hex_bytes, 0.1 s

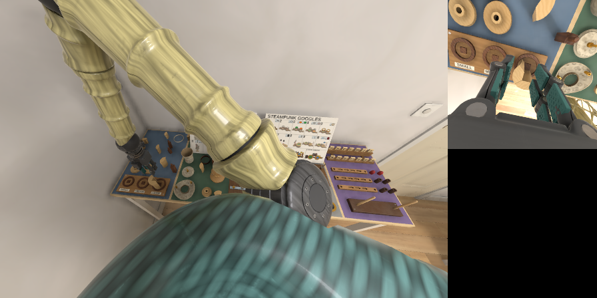R -401 700 401, -3 100 1, 99 3 -14, 39. Base. Camera 848, 0 79 61, 100 0 0

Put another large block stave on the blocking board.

83F7DF7FA7F07F9626A78800800800
